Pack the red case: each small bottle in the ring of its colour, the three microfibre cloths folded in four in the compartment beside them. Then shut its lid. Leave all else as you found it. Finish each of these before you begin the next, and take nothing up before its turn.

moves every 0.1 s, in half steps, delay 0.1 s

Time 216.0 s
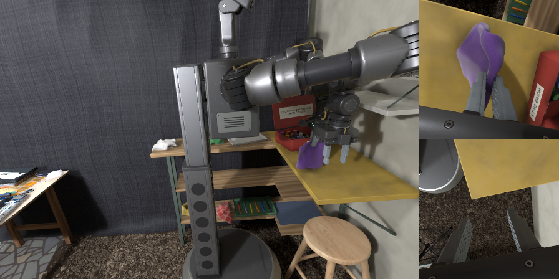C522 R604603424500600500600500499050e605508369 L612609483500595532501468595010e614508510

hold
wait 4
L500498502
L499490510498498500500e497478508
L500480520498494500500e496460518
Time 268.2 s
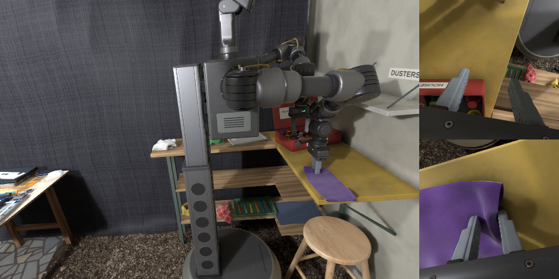C522 R613640472500600500504500600019e614534423 L607603510500600500400500501055e614502562

hold
hold
R498502502502500500493
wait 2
R500502500500500500504
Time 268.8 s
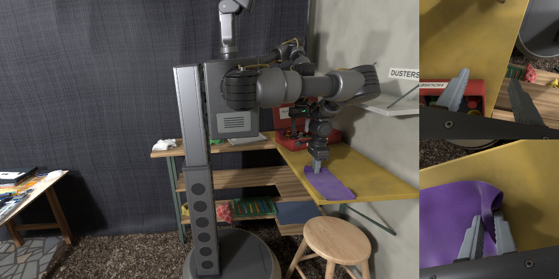C522 R613640472500600500504500600015e614534422 L607603510500600500400500501055e614502562

hold
hold
R500502500500500500490
hold
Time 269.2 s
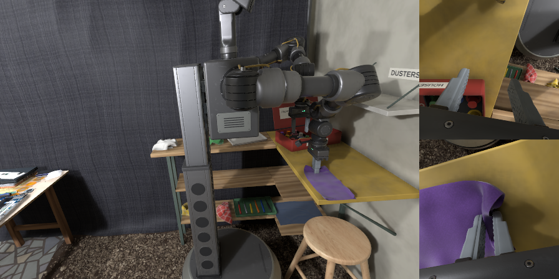C522 R613640472500600500504500600012e614534423 L607603510500600500400500501055e614502562

hold
R500502500500500500495
R500502500500500500495
R500502500500500500495
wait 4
R498498498
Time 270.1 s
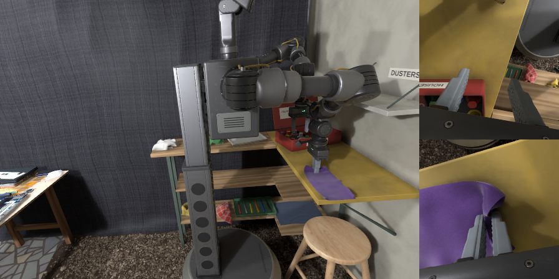C522 R613640472500600500504500600010e614534423 L607603510500600500400500501055e614502562

R498494498
R500490496
R501486494
R499482490
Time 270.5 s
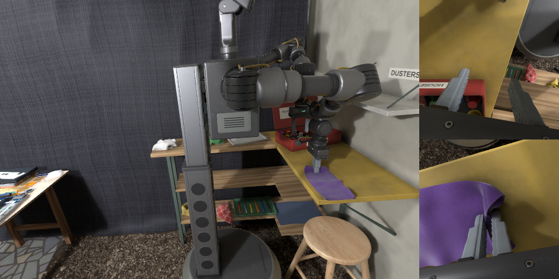C522 R613638471500600500504500600009e615533422 L607603510500600500400500501055e614502562

R499478488
R498476484
R498474482
R498472480
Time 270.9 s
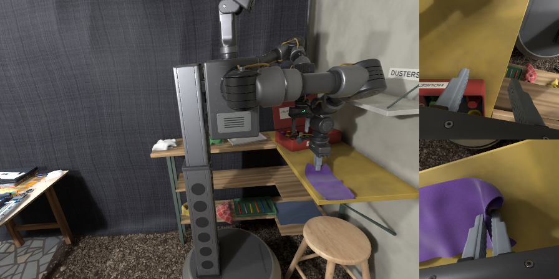C522 R612634468500600500504500600009e615530419 L607603510500600500400500501055e614502562

R498474480
R500478484
R499484488
R499492494
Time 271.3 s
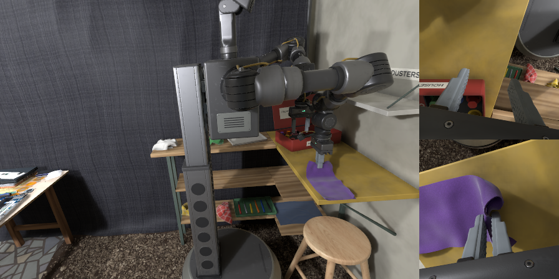C522 R612629465500600500504500600009e615525415 L607603510500600500400500501055e614502562

hold
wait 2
R501494494502500500500
R500488486
R499482474504500500500
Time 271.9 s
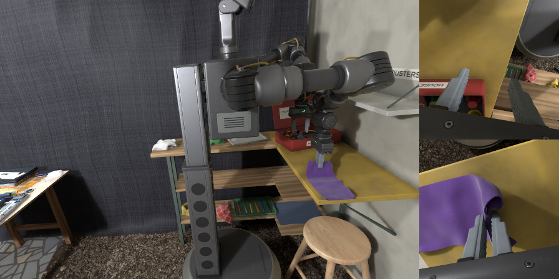C522 R612628464500600500504500600009e615524413 L607603510500600500400500501055e614502562

R498480468504500500500
R498478464504500498500
R498482464504500498500
R498484464506500501500
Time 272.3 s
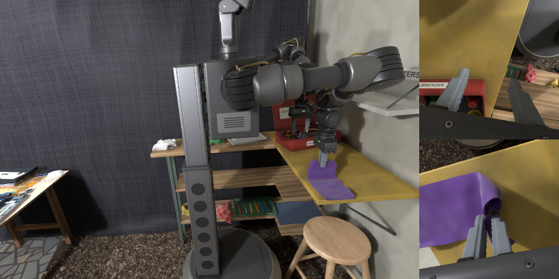C522 R612624458500600503504497600009e615521405 L607603510500600500400500501055e614502562

R498488464506500501500
R499492462508500501500
R497494459508500501500e489492440
R498496466506500499500
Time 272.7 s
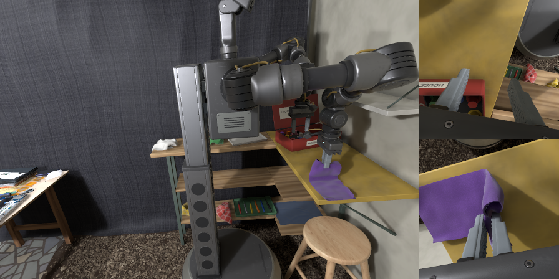C522 R612621450500600507504493600009e614520394 L607603510500600500400500501055e614502562

R499496476504500498500
R499498490
hold
hold
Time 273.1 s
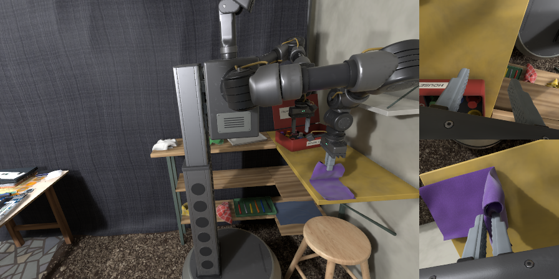C522 R612621445501599510504490599009e612519386 L607603510500600500400500501055e614502562

hold
hold
R499502494502500500500
R500504486504500500500
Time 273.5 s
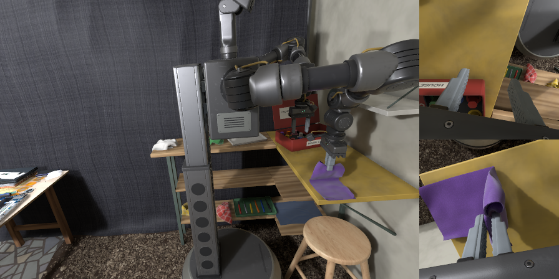C522 R612621445500599510504490599009e612519386 L607603510500600500400500501055e614502562

R499510476506500501500
R500512470506500499500
R498516468508500499500
R498518469508500499500
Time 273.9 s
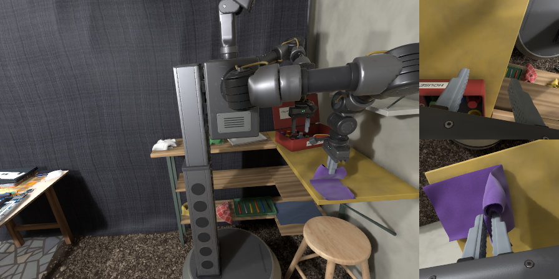C522 R612623440501599514504486599009e611521380 L607603510500600500400500501055e614502562

R497520473506500499500
R499520478506500499500
R500522480506500501500
R500522482506500501500
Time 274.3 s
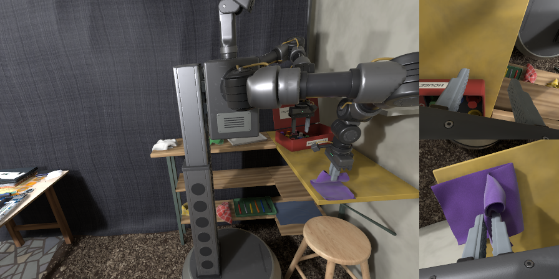C522 R611627435501598519504481598009e608525371 L607603510500600500400500501055e614502562

R500524484506500501500
R500524484506500499500
R500526484506500499500
R500526484506500499500
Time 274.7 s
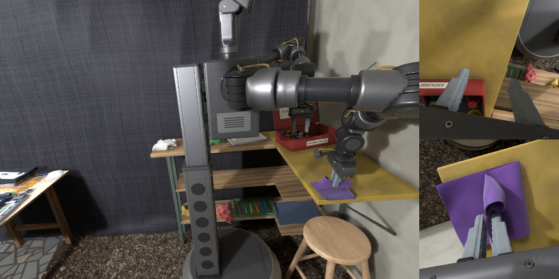C522 R611632432501597523504477597009e605529365 L607603510500600500400500501055e614502562

R499520488
R499514492504500500500
R500508496
hold
